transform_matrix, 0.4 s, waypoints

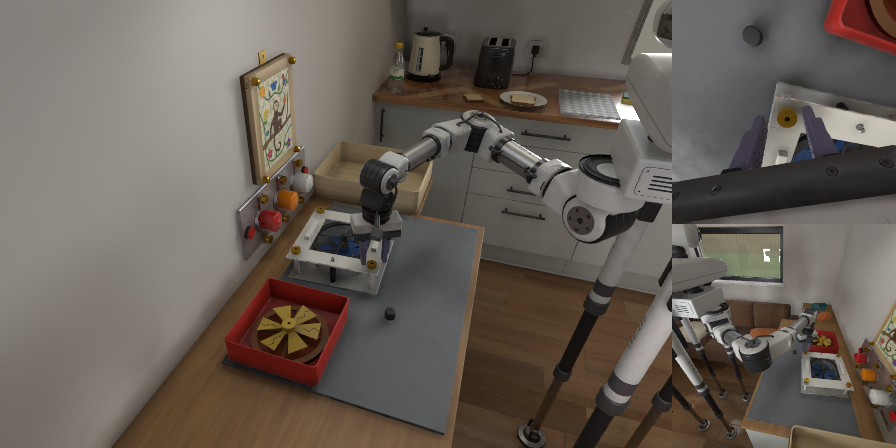R 691 101 122, 0 -1 -100, 87 49 0, 40. Base. Camera 487 916 798, 29 -77 -57, -94 -34 0
matrix: -0.490 0.872 0.004 0.691 0.872 0.490 -0.007 0.101 -0.008 0.000 -1.000 0.122; gripper: 0.040
base: 0.000 0.000 0.000

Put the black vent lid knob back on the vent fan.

matrix: -0.970 0.244 0.008 0.646 0.244 0.970 -0.003 0.148 -0.009 -0.001 -1.000 0.117
